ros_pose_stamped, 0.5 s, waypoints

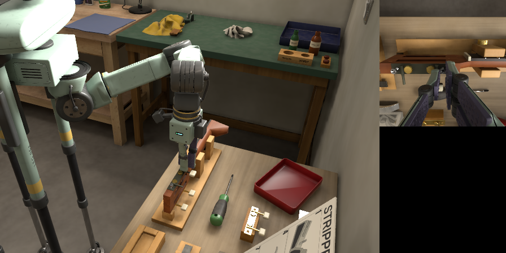R 594 -237 125, 0 0 -100, 32 95 0, 8. Base. Camera 626 -892 689, -3 82 -57, 100 5 3
pose: {position: {x: 0.5938, y: -0.2371, z: 0.1249}, orientation: {x: -0.161, y: -0.987, z: -0.001, w: 0.000}}
gripper: {position: 0.0077}
base: {forward: 0.0000, left: 0.0000, turn_left: 0.000}

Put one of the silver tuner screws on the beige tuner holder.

pose: {position: {x: 0.6517, y: -0.2573, z: 0.1386}, orientation: {x: -0.161, y: -0.987, z: -0.001, w: 0.000}}
gripper: {position: 0.0003}
base: {forward: 0.0000, left: -0.0001, turn_left: 0.000}
